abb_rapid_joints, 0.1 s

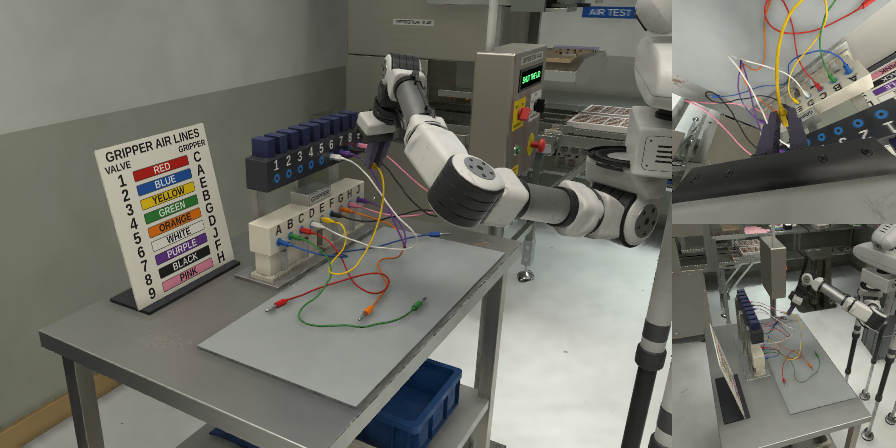R joints -52 102 64 109 -102 -86 -21, 728 -95 288, 32 -29 -90, 66 75 -1, 13. Torso joints 684. Base. Camera 346 1189 652, 32 -88 -35, -94 -34 0
MoveAbsJ [-52.0,102.1,63.8,109.0,-102.3,-86.0,-20.9], vmax, fine, tool0;
g_MoveTo 12.6;
Set_torso [683.9];
Set_base [0.0,0.0,0.0];

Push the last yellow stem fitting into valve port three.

MoveAbsJ [-47.1,106.6,69.9,101.6,-95.6,-84.6,-36.4], vmax, fine, tool0;
g_MoveTo 0.2;
